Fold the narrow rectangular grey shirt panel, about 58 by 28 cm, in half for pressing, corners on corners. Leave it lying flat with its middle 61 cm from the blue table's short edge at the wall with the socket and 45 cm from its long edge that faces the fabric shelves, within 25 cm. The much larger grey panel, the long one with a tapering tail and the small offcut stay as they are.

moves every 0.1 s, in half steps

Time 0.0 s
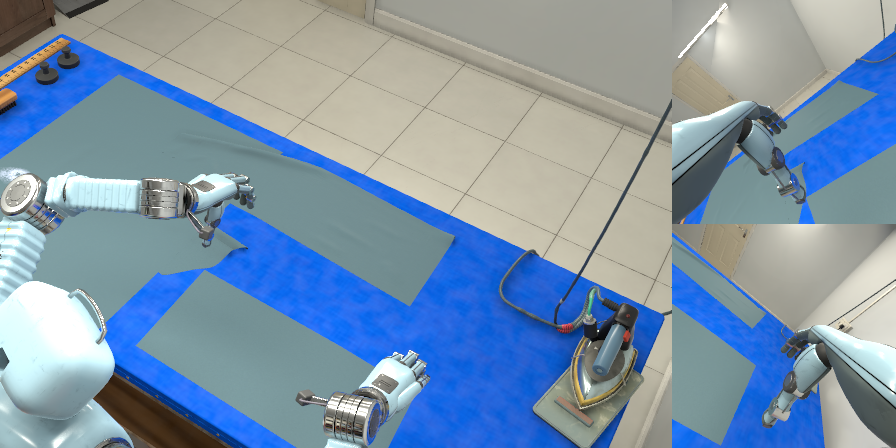C547 R537810435500600500553500585108t516523626i525655627m507655627r489656622l472656603e505814348 L460801529500600500447500415108t516477626i525345627m506345627r489344622l472344603e371782517

hold
Re504508508
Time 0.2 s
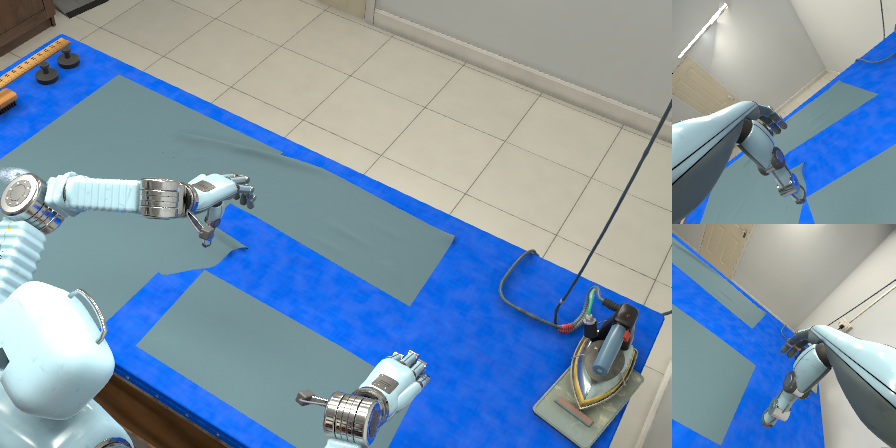C547 R537810435500600500553500585108t516523626i525655627m507655627r489656622l472656603e505814348 L460801529500600500447500415108t516477626i525345627m506345627r489344622l472344603e371782517

Re508520516
Re512526526
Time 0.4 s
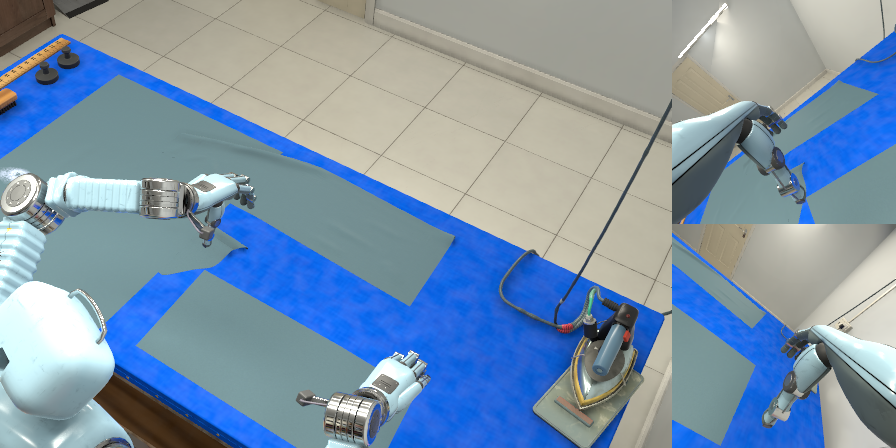C547 R537810435500600500553500585108t516523626i525655627m507655627r489656622l472656603e506816350 L460801529500600500447500415108t516477626i525345627m506345627r489344622l472344603e371783517

Re512528528
R498498498e512528532
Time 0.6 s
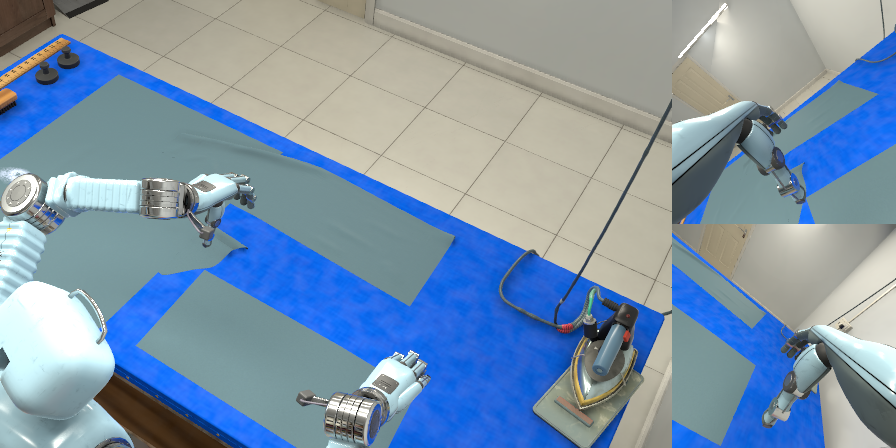C547 R537810435500600500553500585108t516523626i525655627m507655627r489656622l472656603e507819353 L460801529500600500447500415108t516477626i525345627m506345627r489344622l472344603e371783517

R490500508500498500500t500508501i500488500m500488500r500488500l501494503e508516520 L494502496500504500500t500492501i500512500m500512500r500512500l500506503
R480506524500494500500t500510502l500491503e504498508 L488510492500508500500t500490502l500509503
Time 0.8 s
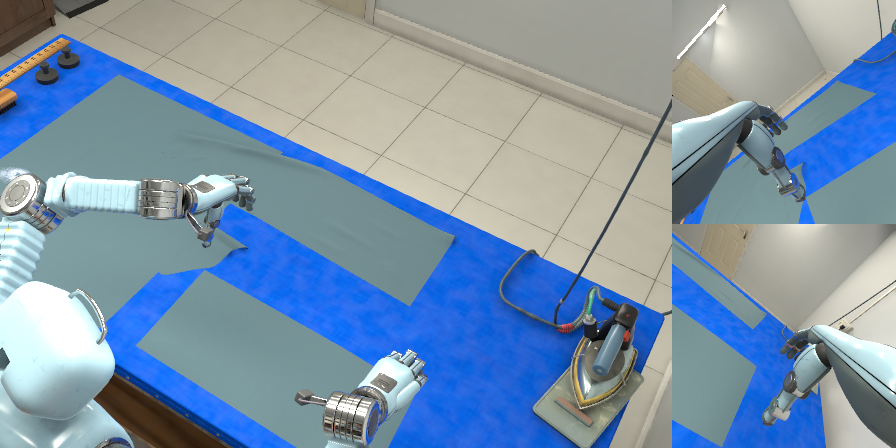C547 R536811436500600500552500585104t516527627i525647628m506648627r489648623l473651606e508821356 L460802529500600500445500416104t516473627i525353628m506352627r489352623l472349606e371783517

R464512540498488500500t500511500i500488500m500488500r500488500l500488502 L482516486500514500500t500489500i500512500m500512500r500512500l500513501
R453516555500484500500t500512500i500488500m500488500r500488500l500488500 L478522482500520498500t500488500i500512500m500512500r500512500l500511500
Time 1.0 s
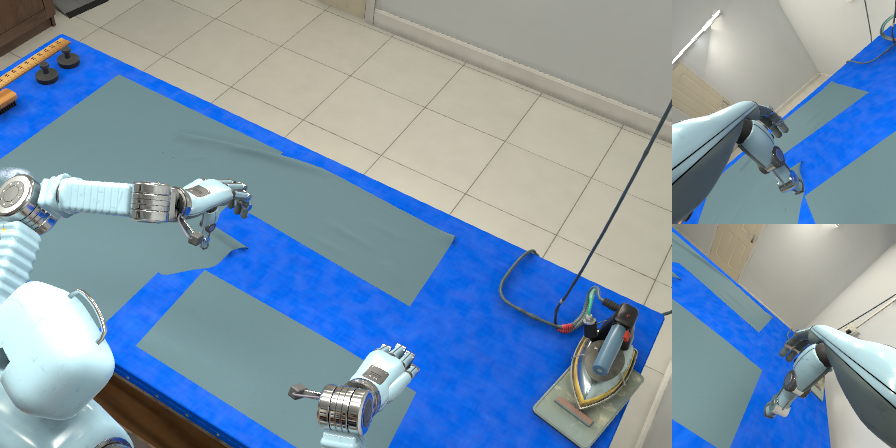C547 R531812441500600499548501588090t516534628i525641627m506641627r489641622l473643607e509820356 L458804527500600500440500420090t516466628i525359627m506359627r489359622l472358607e368784518

R445520567500480500500t500510500i500488500m500488500r500488500l500489499 L472528480500524498500t500490500i500512500m500512500r500512500l500511499
R437522577500478500500t500508499i500488500m500488500r500488500l500489499e514490530 L468532476500526500500i500512500m500512500r500512500l500511500
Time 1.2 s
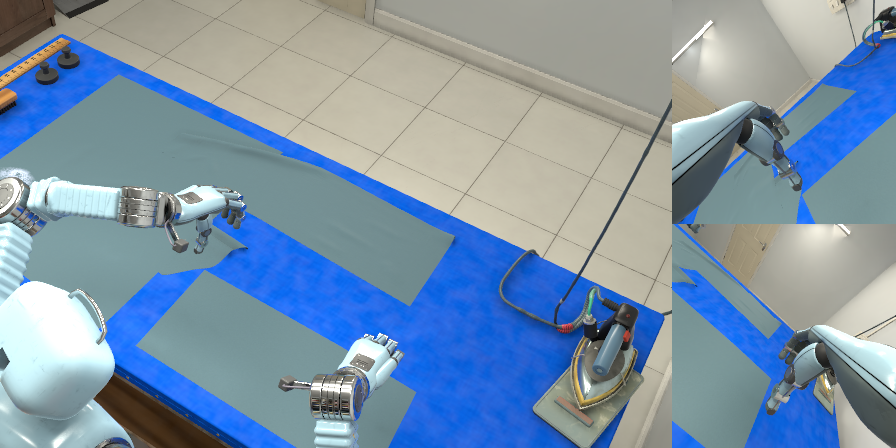C547 R525815449500600499540501591076t516540628i525632627m506632627r489633622l473635606e510819358 L454807525501600501433501426076t516460628i525368627m506368627r489367622l473365606e362787519

R433522583500476500500t500506499i500488500m500488500r500488500l500489500e516486534 L468534474498528500500t500494499i500512500m500512500r500512500l500511500
R431524583502474500500t500507500i500495500m500490500r500495500l500495500e514480534 L468536474498528500500t500493500i500505500m500510500r500505500l500505500
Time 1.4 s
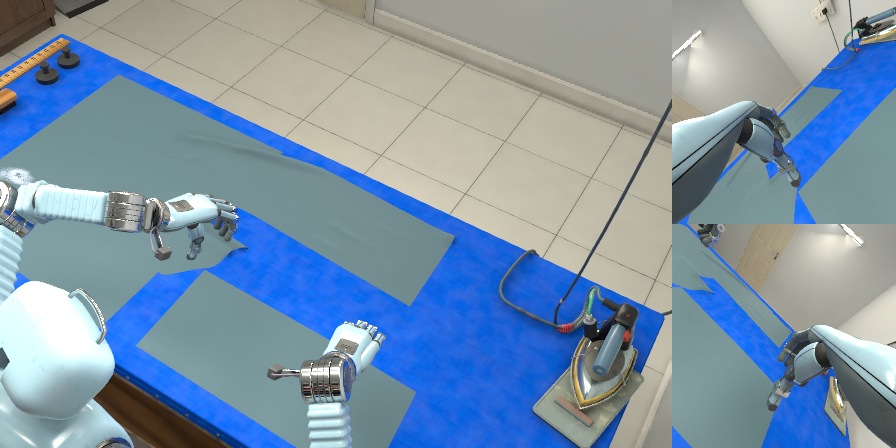C547 R518817458500600498532502595064t516543628i525624627m506624627r489625622l473628606e512816362 L451811522501600500425501434064t516457628i525376627m506376627r489375622l472372606e355790519

R431524583502476500500t500511500i500495500m500495500r500495500l500495500e516480540 L466536474500528500500t500489500i500505500m500505500r500505500l500504500
R431524583502476502500t500511500i500496500m500498500r500496500e517480552 L468536474500528500500t500489500i500504500m500502500r500504500l500503500
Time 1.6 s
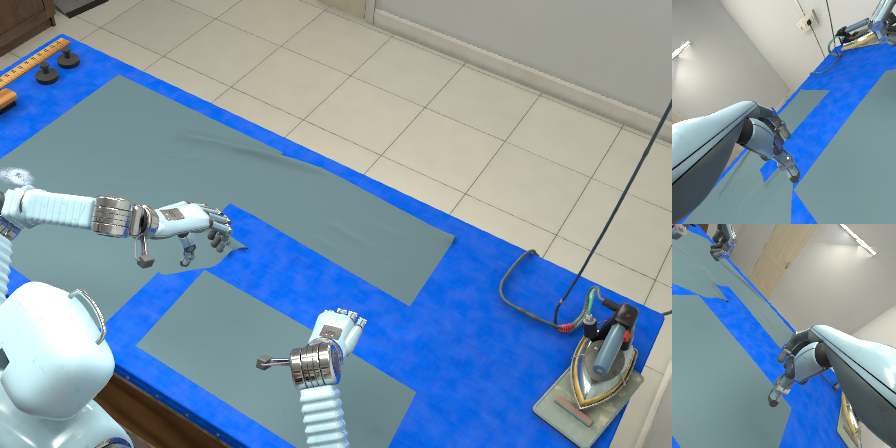C547 R510820467501600498523502597055t516550628i525623627m506621627r489623622l473625606e513813367 L447816519501600501418501442055t516450628i525378627m506379627r489377622l472374606e348793519

R431524583502476502500t500500499i500499500r500497500e519498564 L470538476498528500500t500501500i500501500
R431524583502476500500t500503500i500495500m500497500e517512584 L468536474498530500500t500497500i500505500m500503500r500501500
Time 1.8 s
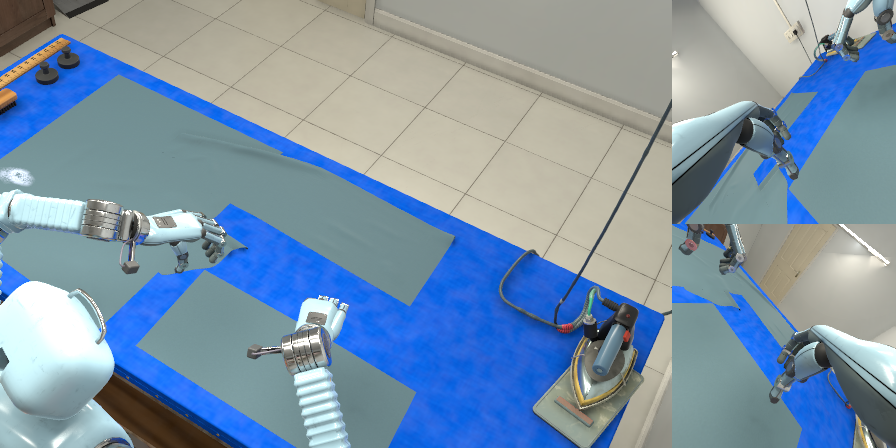C547 R503823476500600498514502599053t516552628i525621627m506621627r489621622l473624606e515812374 L444820516501600500412501452053t516449628i525379627m506379627r489379622l472376606e342796518

R431526585502476500500t500505500i500499500m500499500e513526594 L470540476498530500500t500496500i500501500m500501500
R431522583502476500500e507530596 L470536478500528498500t500496500
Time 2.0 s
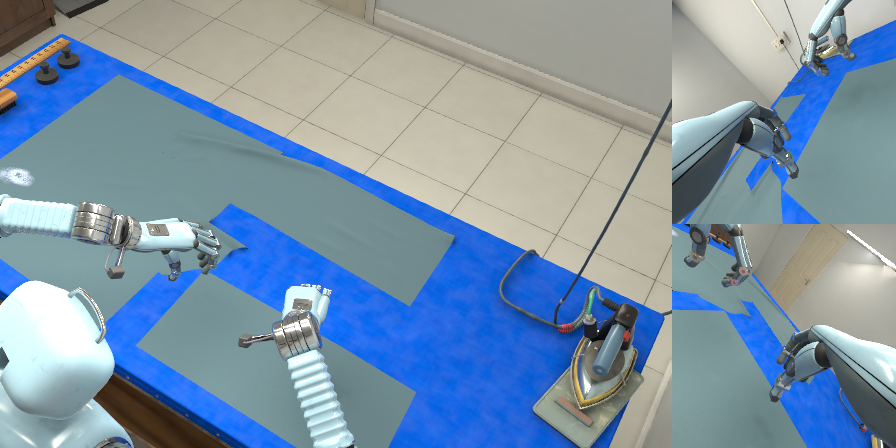C547 R495826485501600498505502600047t516556628i525619627m506620627r489621622l473624606e517814384 L441824513501600500408501462048t516445628i525381627m506380627r489379622l472376606e335798517

R431526583502474502500t500502500i500499500m500499500 L470540476500528500500t500496499
R431526583502474502500t500501500i500501500m500501500 L472542478498528500500t500496500i500503500m500501500
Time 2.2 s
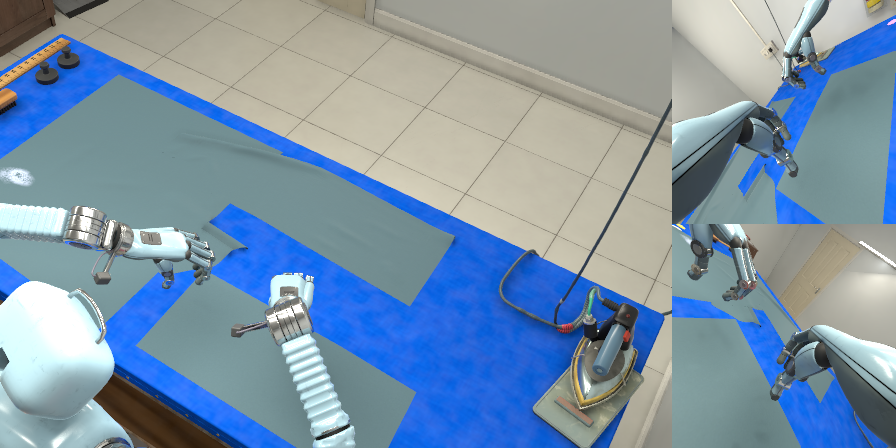C547 R488829494501600498495502600046t516557628i525619627m506619627r489621622l473624606e517818395 L437829511501600501404501472047t516443628i525380627m506380627r489379622l472376606e329800515

R431528583500476500500 L474542478498528500500t500498500i500499500m500499500
R431530583500476500500m500501500 L474542480500528500500i500499500
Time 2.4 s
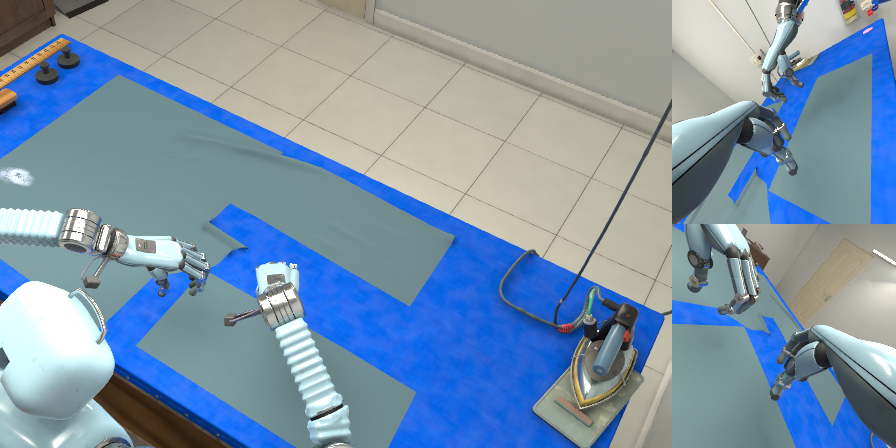C547 R480832503501600497486504599047t516557628i525620627m506620627r489621622l473624606e515821406 L435833508501600500401501483045t516442628i525381627m506380627r489379622l472376606e324802512

R433534581502476500500 L474542480500528500500m500499500
R435538579502476500500 L476544480498530500500
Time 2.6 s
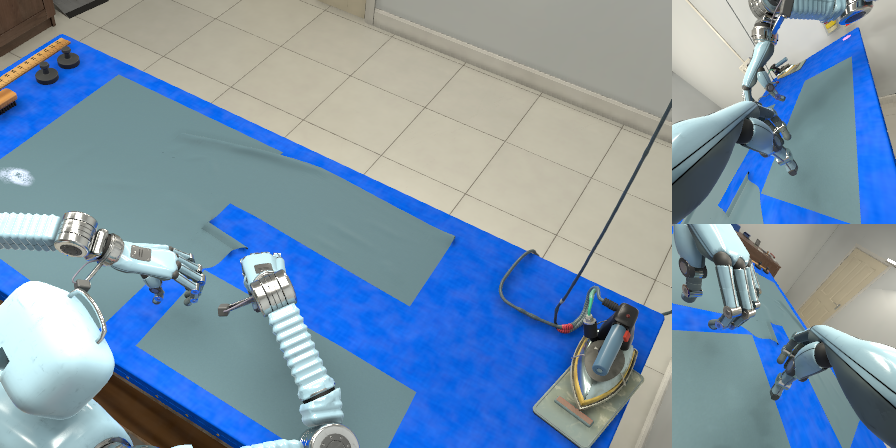C547 R473836512501600497477504597047t516557628i525620627m506620627r489621622l473624606e513823416 L432838506502600500400502494046t516442628i525380627m506379627r489379622l472376606e320803510

R435542579502476500500 L476544480500528500500
R437546577502476500500 L478546482500528498500
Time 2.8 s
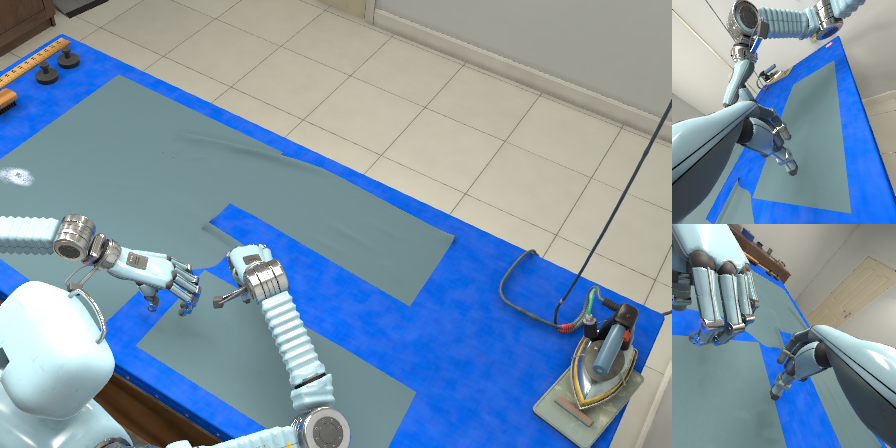C547 R466841521502600497468504595047t516557628i525620627m506620627r489621622l473624606e509826425 L429843504502600500400502505046t516442628i525380627m506379627r489379622l472376606e317805509

R437550575502478500500 L478546482500528498500
R439554575502478500500 L480548484500528500500
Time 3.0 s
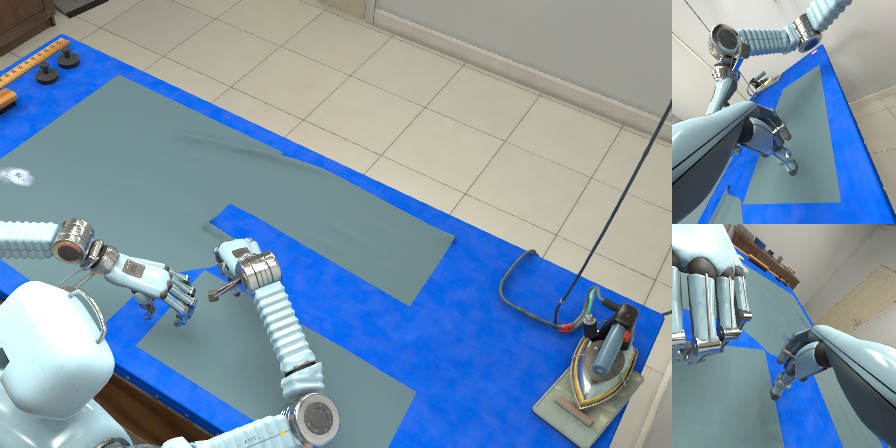C547 R459846529502600497460504592047t516557628i525620627m506620627r489621622l473624606e504828432 L427848502503600500401503516046t516442628i525380627m506379627r489379622l472376606e315808507

R445554569502478502500 L482546486500528500500e494522496
R451550561502480502500 L484542488500526500500
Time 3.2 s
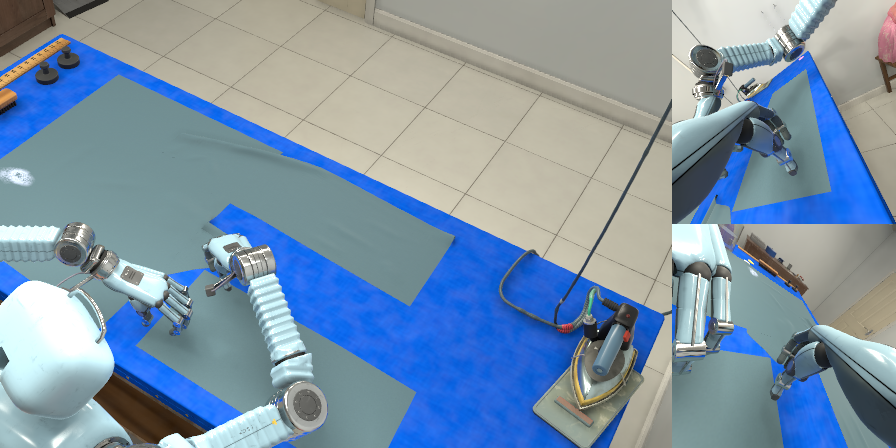C547 R453852536502600497452504588047t516557628i525620627m506620627r489621622l473624606e498830439 L425854501503600499404503526046t516442628i525380627m506379627r489379622l472376606e314810507

R461542548502484500500 L488534490500520500500
R470534536502488500500 L492526492500514500500
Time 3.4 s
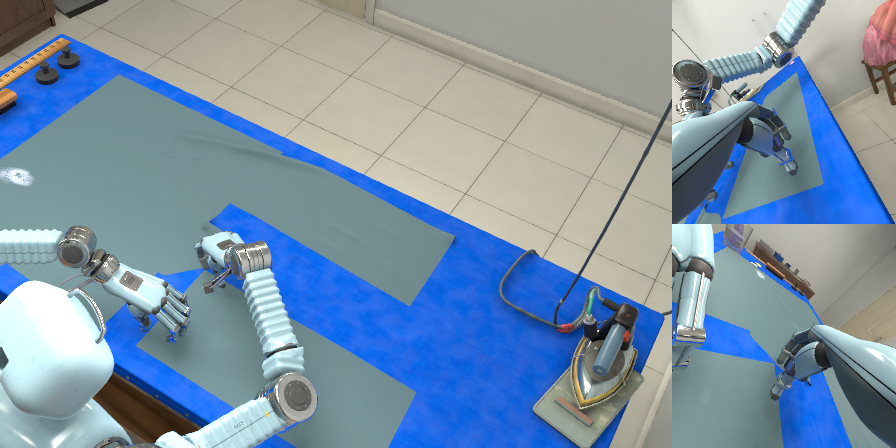C547 R449857541502600497447504585047t516557628i525620627m506620627r489621622l473624606e494831444 L424857500503600499406503533046t516442628i525380627m506379627r489379622l472376606e314813507

R480522522502492500500 L496516496500508502500
R492510508 L498506496500504502500
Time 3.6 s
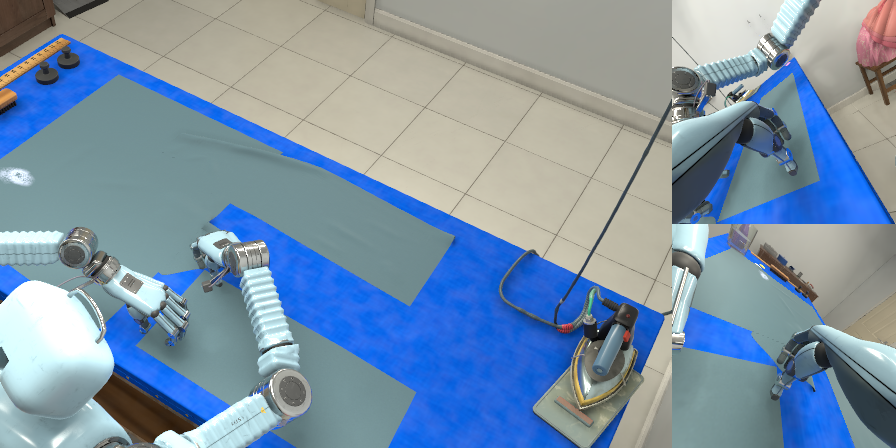C547 R447859543502600497445504583047t516557628i525620627m506620627r489621622l473624606e491832446 L423859500502600499407503535046t516442628i525380627m506379627r489379622l472376606e315814507

hold
hold
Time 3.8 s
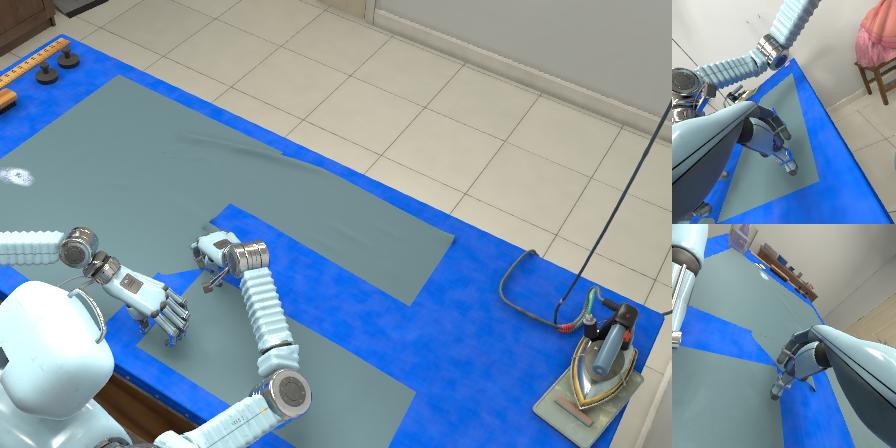C547 R447859543502600497445503584047t516557628i525620627m506620627r489621622l473624606e491832446 L423859499502600499407503536046t516442628i525380627m506379627r489379622l472376606e315815507

hold
R498514496 L500514498
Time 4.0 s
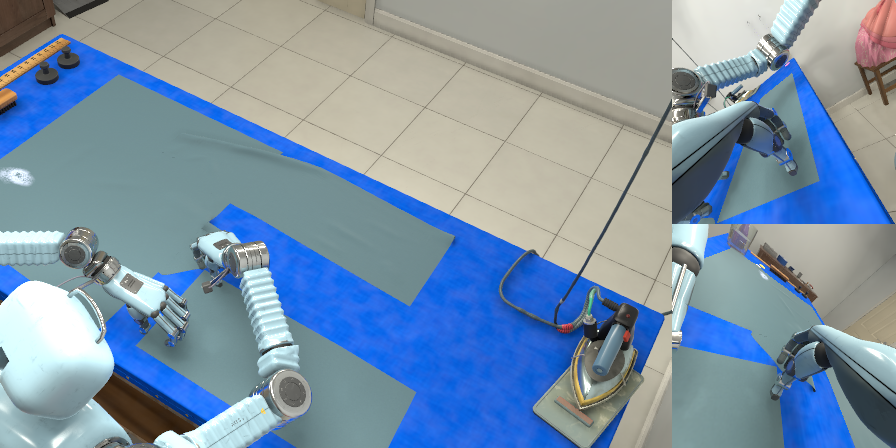C547 R447859543502600498445503584047t516557628i525620627m506620627r489621622l473624606e491832446 L423859499502600499407503536046t516442628i525380627m506379627r489379622l472376606e315815507

R498528494 L498528494
R498534494 L498534492
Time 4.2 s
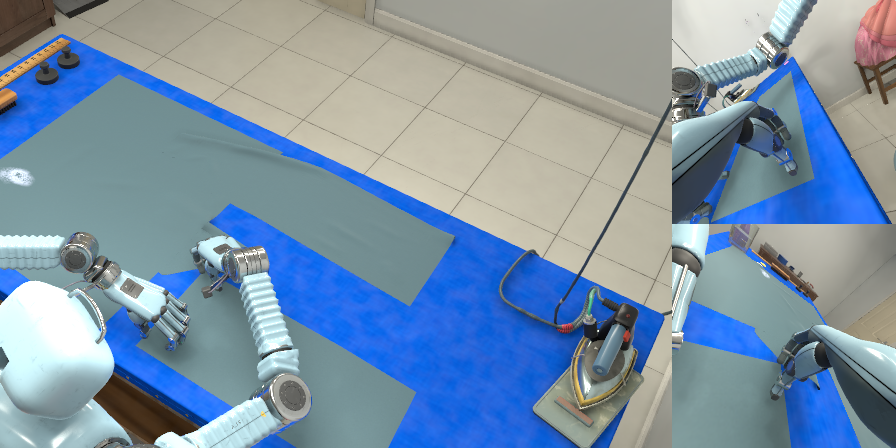C547 R447863542502600498445503584047t516557628i525620627m506620627r489621622l473624606e491834445 L423863499502600499407503536046t516442628i525380627m506379627r489379622l472376606e315816507

R498534494 L498534494
R498528496 L500528498
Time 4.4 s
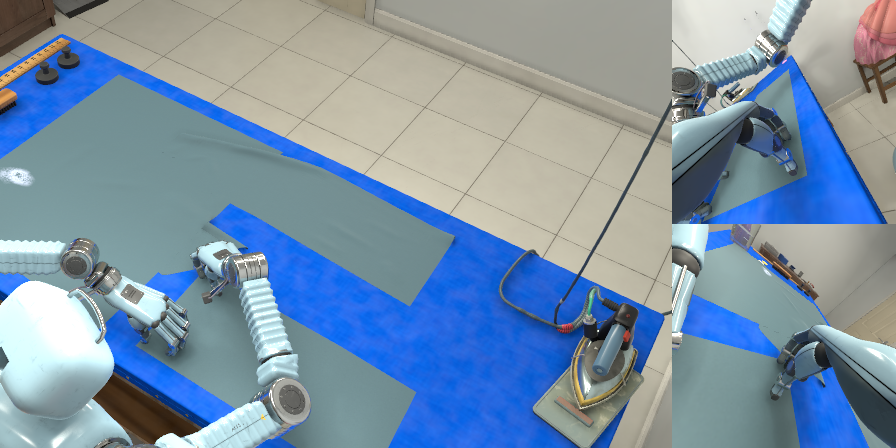C547 R447866542502600498445503584047t516557628i525620627m506620627r489621622l473624606e491836444 L423866498502600499407503536046t516442628i525380627m506379627r489379622l472376606e315818506

R500518498 L500516500
L498512500
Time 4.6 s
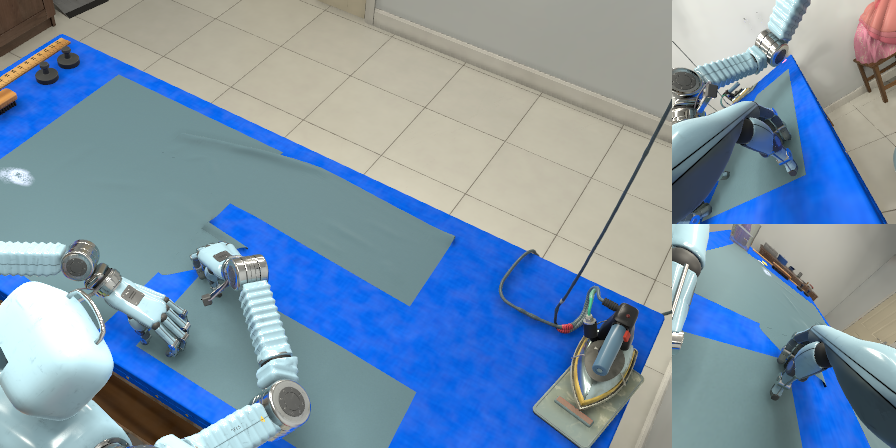C547 R447867542502600499445502584047t516557628i525620627m506620627r489621622l473624606e491837444 L423867498502600499407502535046t516442628i525380627m506379627r489379622l472376606e315818506

R500512500
hold
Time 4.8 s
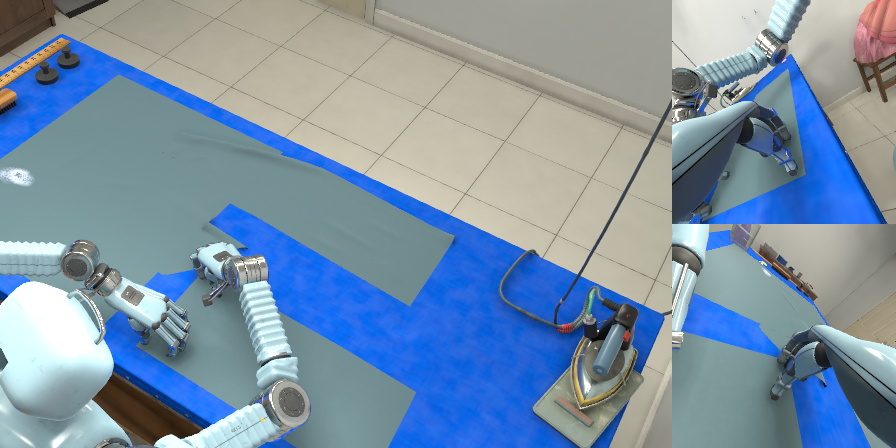C547 R447867542501600499445502584046t516557628i525620627m506620627r489621622l473624606e491837444 L423867498502600500407502535046t516442628i525380627m506379627r489379622l472376606e315818506

hold
R502510498t500504499i500498501m500498500r500497500l500497500 L502508500r500504500l500505500
R504508494t500503500i500497501m500499500r500493500l500493500 L504506498t500496500i500503500m500502500r500506500l500507500
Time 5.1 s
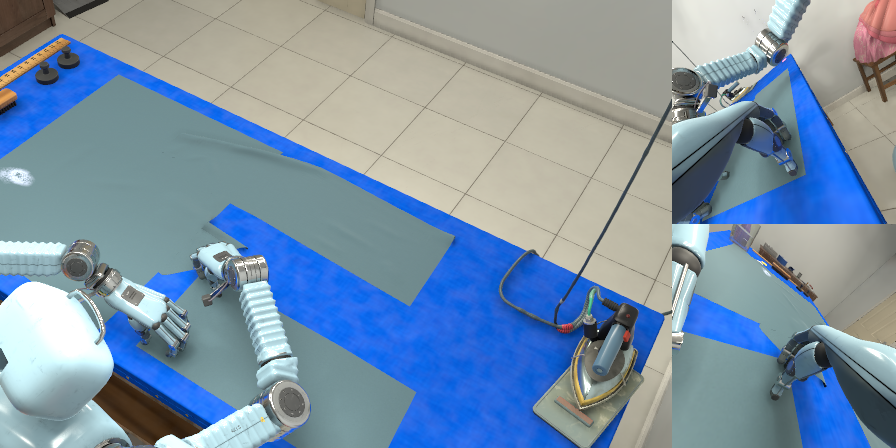C547 R447867542501600499445502584045t516558628i525620627m506620627r489621622l473623606e491838444 L423867498502600499406502535046t516443628i525380627m506379627r489380622l472377606e315818507

R506508492t500507500i500493500m500497500r500493500l500493500 L506506498t500492500i500506500m500503500
R506508492t500510500i500490500m500495500r500495500l500495500 L508506498t500488499i499508499m500504499
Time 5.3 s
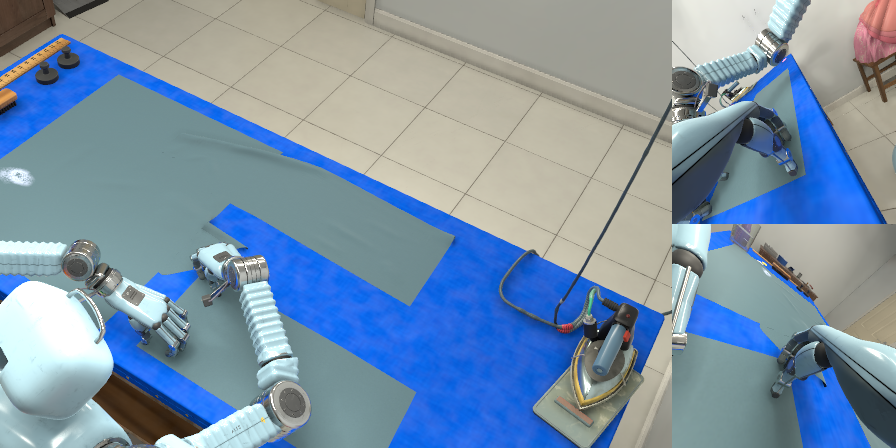C547 R447867541501600499445502584041t516561628i525619627m506619627r489615622l473618606e491838443 L423867498502600499406502535043t516441628i525383627m506381627r489384622l472382606e315819507

R506508492t500509499r500497500l500497500 L508506498t501488499i499506499m500504499r500502500l500502500
R508506492t501512498i499489500m500491500r500492500l500492500 L508506496t501489499i500506500m500505500r500504500l500503500
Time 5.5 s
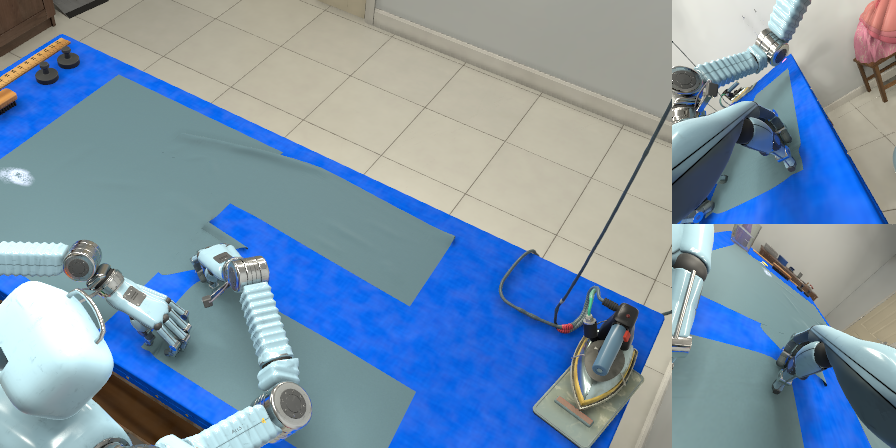C547 R447867541502600499445502584030t516568627i525612626m506615627r489613622l473616606e491838443 L424867498502600499407502535032t516434627i524388627m506384626r489385622l472383606e316819507

R508506492t501510498i499490500m500491500r500492500l500492500 L508504496t501488498i500508500m500508500r500509500l500508500
R508506492t500507498i500492500r500493500l500494500 L508504496t500490498i500508500m500508500l500508500
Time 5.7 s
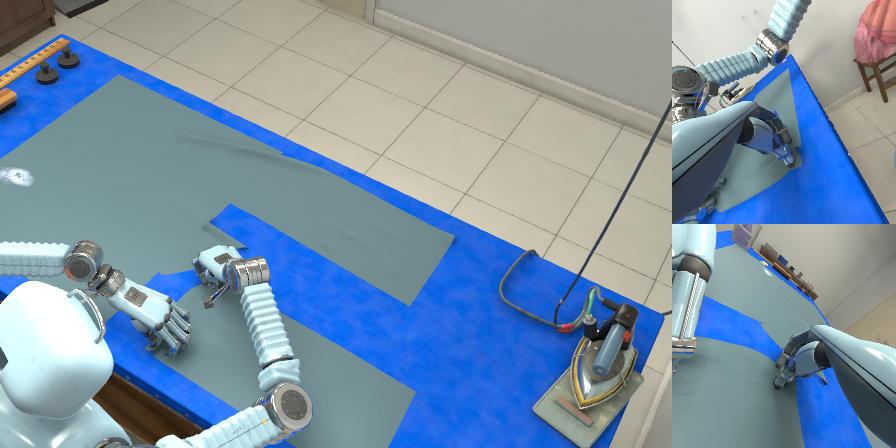C547 R448867540502600498445502584016t517575626i524606626m506609627r489607622l472610606e492838442 L425867498502600499407502536021t517428626i524392627m506388627r489389622l472387606e316820507

R508506494t500505498i500494499m500495499r500495500l500496500 L506504496t500492498i500507499m500506500r500506500l500506500
R506506494t500504499i500495499m500496499r500496500l500496500 L504504498t500495499m500504500r500504500l500504500
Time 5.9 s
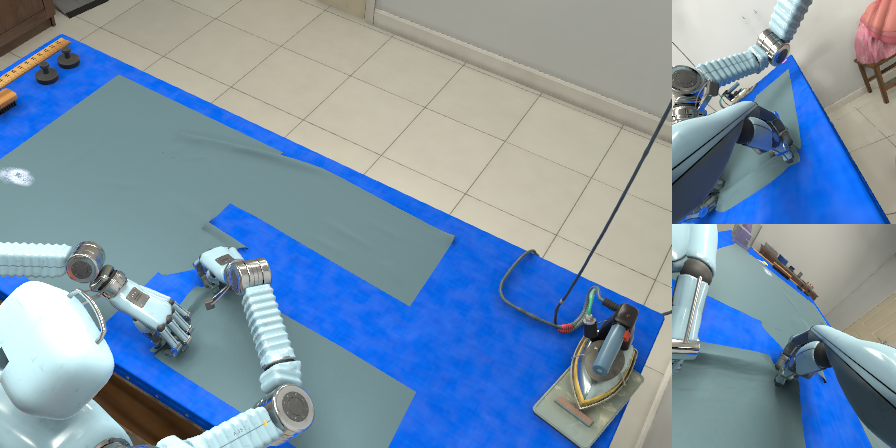C547 R449867539502600498445502584009t517579626i524603626m506606626r489604623l472607606e492838442 L426867497502600499407503536011t517422625i524396626m506393627r489394622l472392606e317820508

R504504494t500503500i500496500m500496500r500497500 L504502498t500496500i500504500m500503500r500504500l500503500
R504504494t500504497i500494500m500494500r500494500l500493500 L504502498t500498499i500503500m500503500l500503500
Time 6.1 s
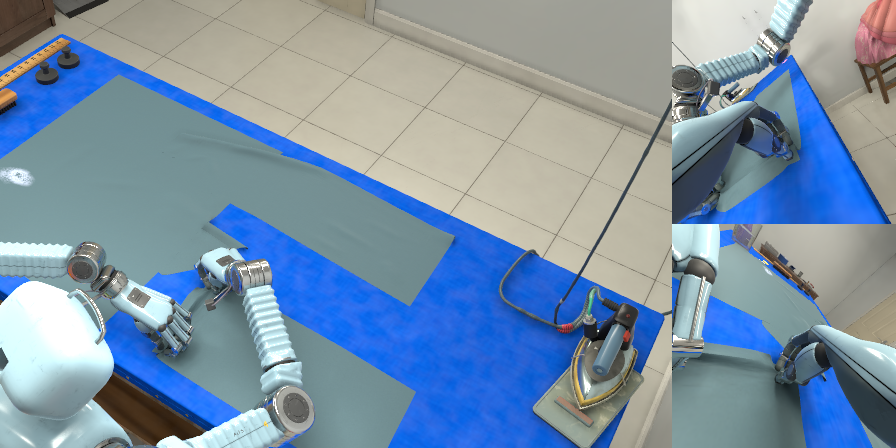C547 R449867539502600498445503584004t517581625i524600626m506603626r489602623l472605606e493838441 L427867497502600499407503536005t517418625i524399626m506395626r489396623l472394606e318820508

R504504494t500504497i500494500m500495500 L506504498t500496498i500506500m500506500r500507500l500507500
R504504494t500504498i499494500m500495500r500494500l500494500 L506504498i500506500m500506500
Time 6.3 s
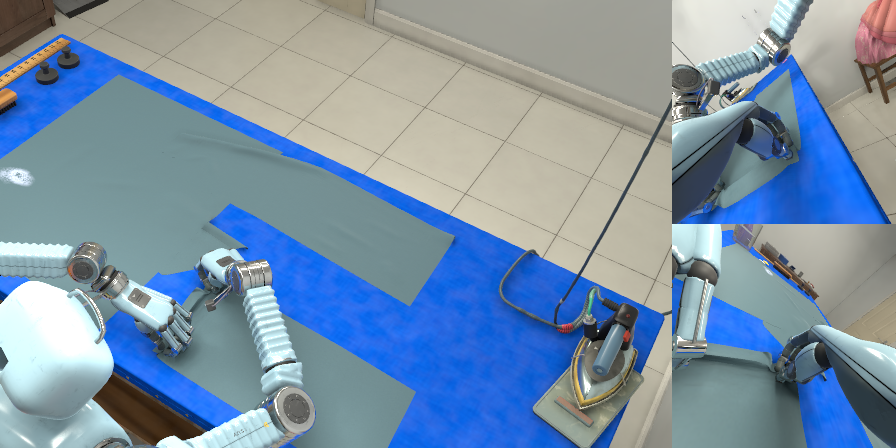C547 R449867538502600498445503584000t517583624i525598626m506600626r489598623l472600606e493838441 L427867497502600499407502535002t517418625i524401626m506397626r489399623l472397606e318821508

Rt500502500
Rt500500501i500498500m500498500 Li499503500r500502500l500502500
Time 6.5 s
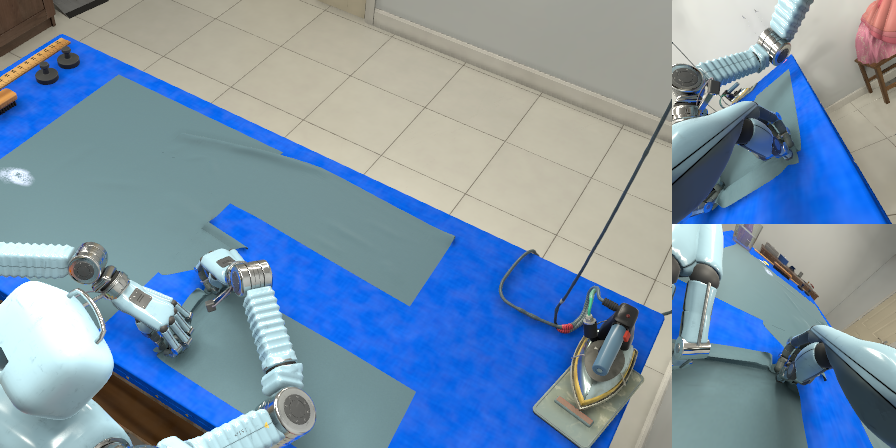C547 R449867538502600498445503584000t516583624i524597626m506598626r489595623l472597606e493838440 L427867497502600499407502535001t516418625i525402626m506400627r489403622l472400606e318821508

hold
Rt501505498i499496499m500498499 Lt501494498i499504499m500503499r500501500
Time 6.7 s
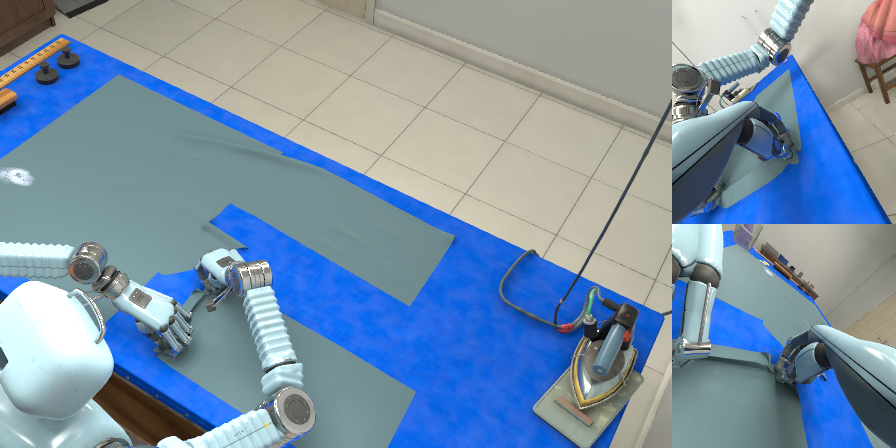C547 R449867538502600498445503584000t516582625i525597626m506598627r489594622l472597606e493838440 L427867497502600499407503535000t516418625i524402626m506400627r489404622l472401606e318821508

Ri499495499
hold
Rm500498500
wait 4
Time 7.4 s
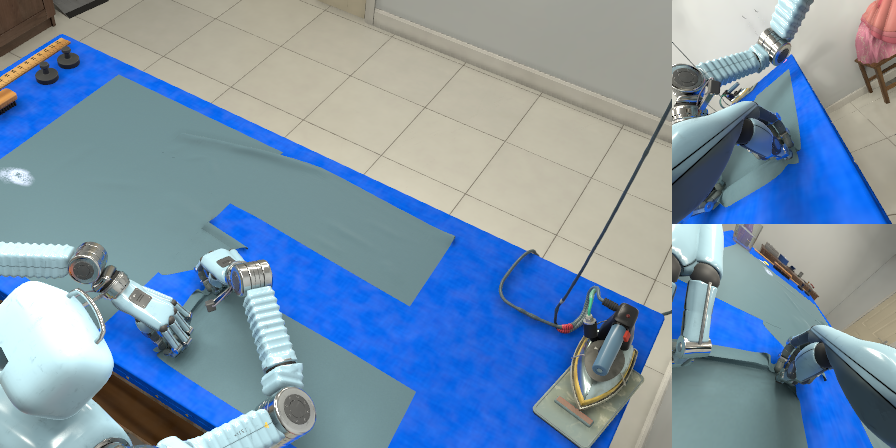C547 R449867538502600498445503584000t516582625i525597626m506598627r489594622l472597606e493838440 L427867497502600499407502535000t516418625i524403626m506401626r489404622l472401606e318821508

R506488496502500502500 L498490500502500502500
R510468494504500504500 L496472502502500504500
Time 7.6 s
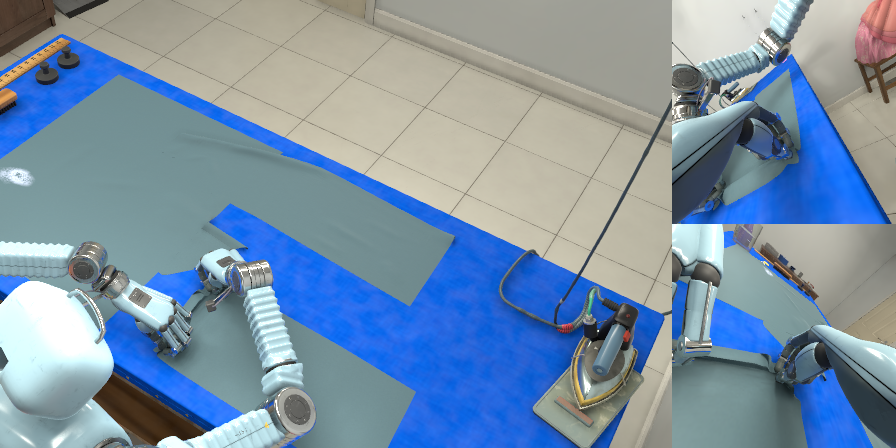C547 R450866538501600498445502584000t516582625i524596626m506598627r489594623l472597606e494838440 L427866497501600500407502535000t516417625i524403626m506402626r489404622l472401606e318820508

R510446498 L500452502
R506434502502500500500 L502438504
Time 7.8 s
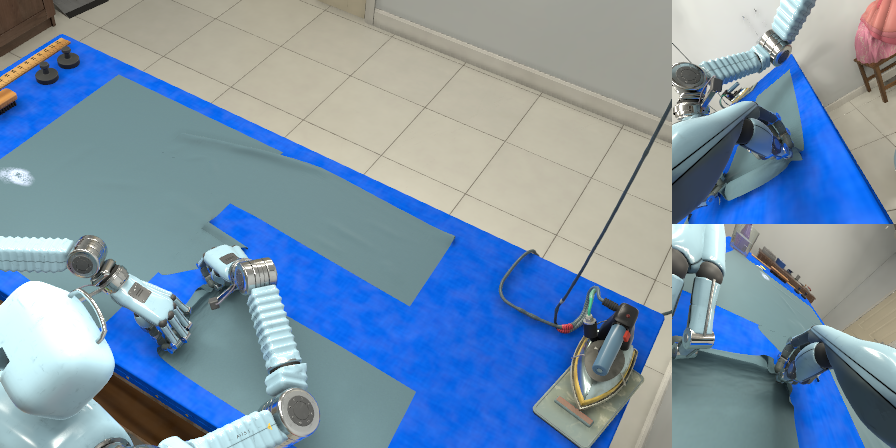C547 R451860537500600500445500584000t516582625i524596626m506598627r489594623l472597606e495836440 L427861497500600500407500535000t516417625i524403626m506402626r489404622l472401606e319817509

R508422506506502502500 L502426510498500498500e504464506
R512410510510504506500 L506416514498502494500
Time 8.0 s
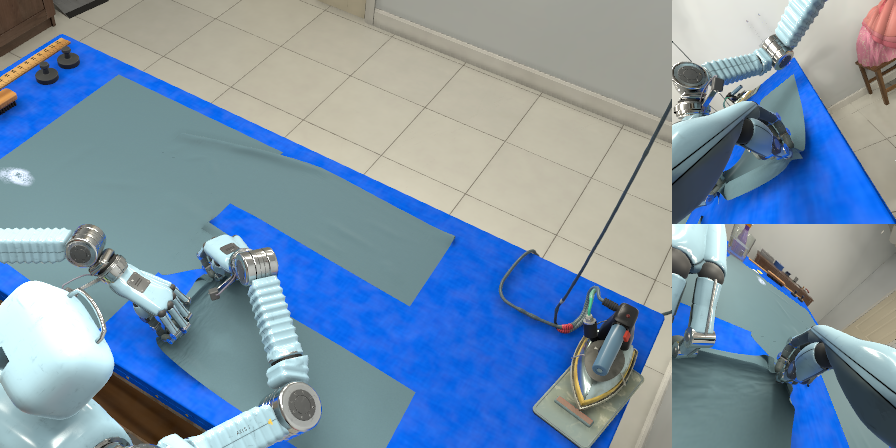C547 R452852538500600502446498584000t516582625i524596626m506598627r489594623l472597606e496833441 L427853498501600500406501535000t516417625i524403626m506402626r489404622l472401606e319813510

R518404512512506510500 L510408516496502492500
R520404514516506510500 L510406522496502490500
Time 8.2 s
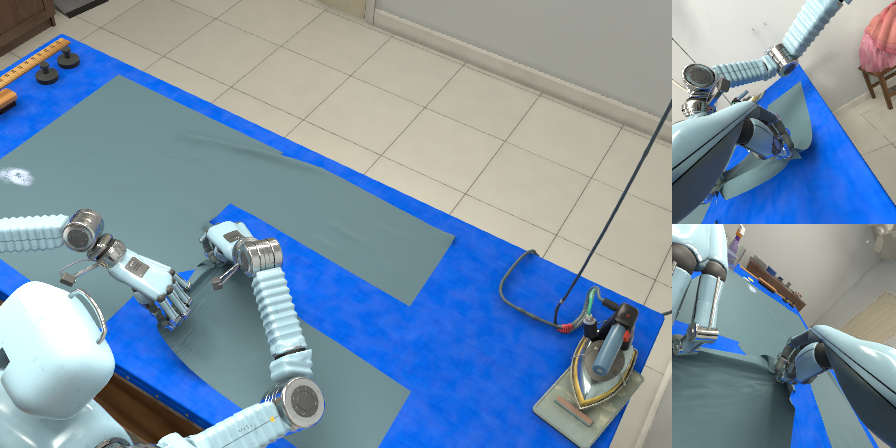C547 R453841540496600506448493585000t516582625i524596626m506598627r489594623l472597606e497829442 L428843500504600498407505536000t516417625i524403626m506402626r489404622l472401606e320811510

R520404516520508510500 L510404524496502488500
R522404514522510512500 L512404524494504486500
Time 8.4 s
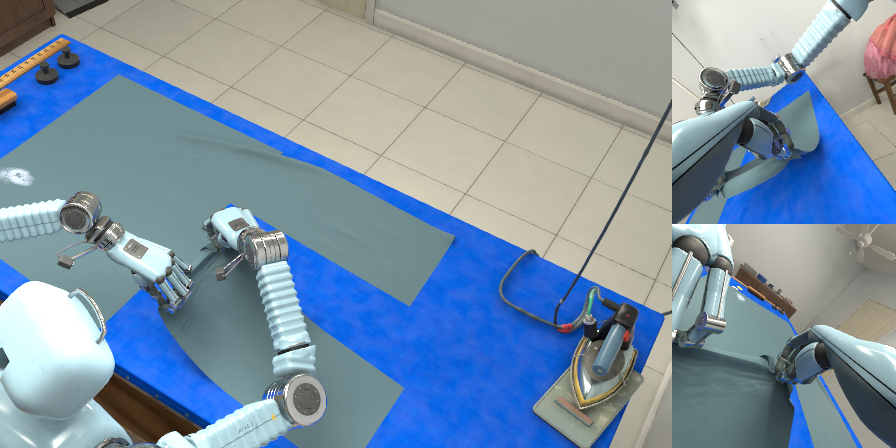C547 R455831542493599514451484586000t516582625i524596626m506598627r489594623l472597606e498826442 L430832503509600497408509537000t516417625i524403626m506402626r489404622l472401606e321809511

R522402512522512514500e512476494 L512404524492504484500e520486510
R522404514524512514500 L510406524492504484500
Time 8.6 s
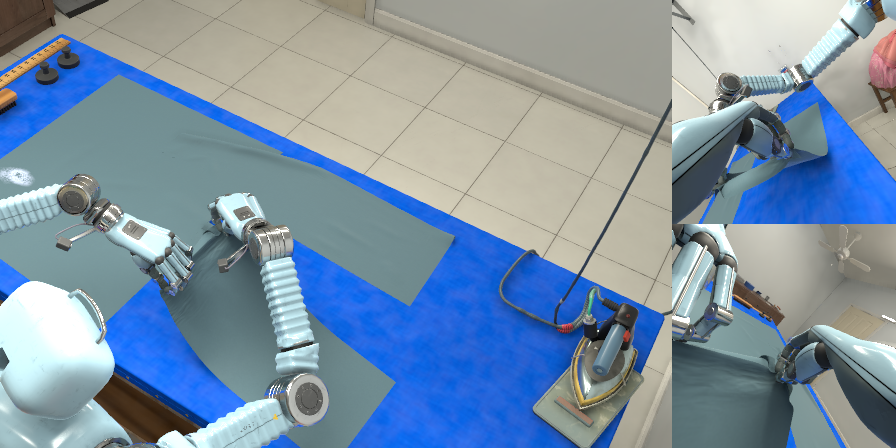C547 R458820544488597523456475586000t516582625i524596626m506598627r489594623l472597606e499824441 L431821505515599494409516538000t516417625i524403626m506402626r489404622l472401606e324808512

R522404512526512512500 L508404524494504484500
R522406512528514512500 L510406524494504484500
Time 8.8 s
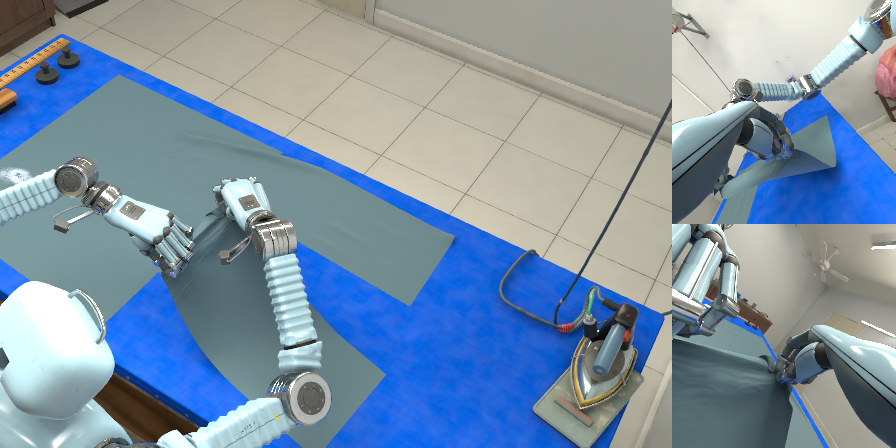C547 R460809546485593533461464585000t516582625i524596626m506598627r489594623l472597606e500822441 L432810508521597491411523539000t516417625i524403626m506402626r489404622l472401606e326806514

R520406512528514512500 L510404524492504482500
R520406514530514512500 L510404524492506482500e536484514
